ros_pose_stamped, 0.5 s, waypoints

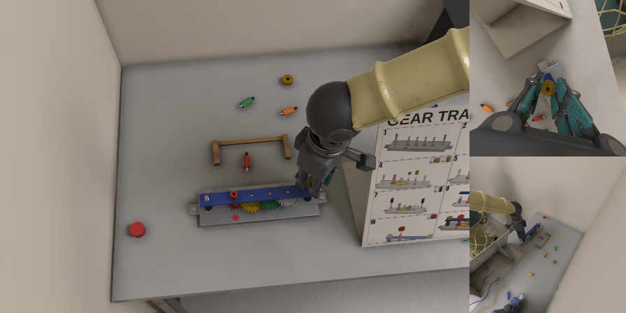R 654 -7 103, -1 -1 -100, -50 86 0, 24. Camera 392 237 829, 44 -14 -89, -34 -94 -2
pose: {position: {x: 0.6541, y: -0.0071, z: 0.1032}, orientation: {x: 0.261, y: -0.965, z: 0.004, w: 0.005}}
gripper: {position: 0.0236}

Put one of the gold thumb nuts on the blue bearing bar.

pose: {position: {x: 0.6544, y: -0.0076, z: 0.0954}, orientation: {x: 0.262, y: -0.965, z: 0.004, w: 0.010}}
gripper: {position: 0.0139}
